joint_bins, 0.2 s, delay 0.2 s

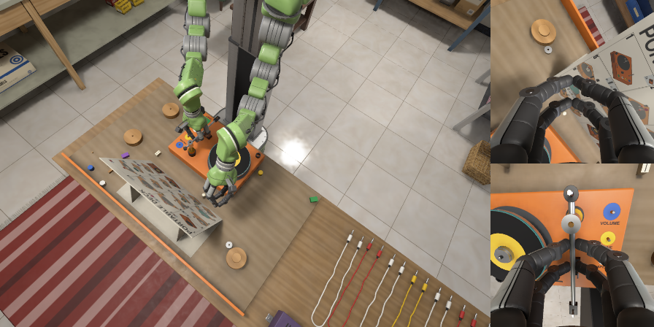R joints -39 16 69 27 132 138 -103, 485 152 155, 1 10 -99, 0 -99 -10, 2, tips 19 -8 146, 18 10 146, -18 10 146, -18 -9 145. L joints 20 26 41 65 135 127 -98, 667 406 235, 47 17 -87, 76 -58 30, 0, tips 18 7 146, 18 -6 146, -18 -6 146, -18 7 146. Torso joints 737. Base. Camera 874 587 1114, -39 -19 -90, -61 79 10

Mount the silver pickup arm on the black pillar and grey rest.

128 129 126 128 128 126 128 0 128 128 128 128 128 128 128 128 128 128 128 128 128 128 128 128 128 128 128 1 128 128 128 128 128 128 128 128 128 128 128 128 128 128 128 128
